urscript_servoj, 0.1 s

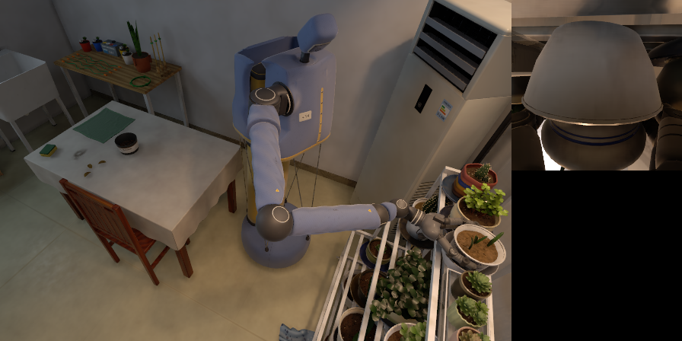R joints 85 37 -105 110 24 -53 -13, 963 6 1233, 95 32 -6, -32 95 1, 141, tips 0 -81 177, 15 84 178, -15 82 178. Torso joints 806. Base. Camera 929 -920 2140, -55 42 -72, 59 81 2
servoj([1.4759, 0.6518, -1.8283, 1.9261, 0.4193, -0.9301, -0.2237])
rq_move(19)
set_thumb([0.000, -0.081, 0.177])
set_index([0.015, 0.084, 0.178])
set_middle([-0.015, 0.082, 0.178])
set_torso([0.806])
set_base([0.000, 0.000, 0.0000])

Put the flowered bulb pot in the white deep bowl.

servoj([1.4739, 0.6744, -1.8411, 1.9755, 0.4598, -0.9503, -0.2617])
rq_move(22)
set_index([0.015, 0.081, 0.178])
set_middle([-0.015, 0.080, 0.178])
set_base([0.000, 0.000, 0.0002])
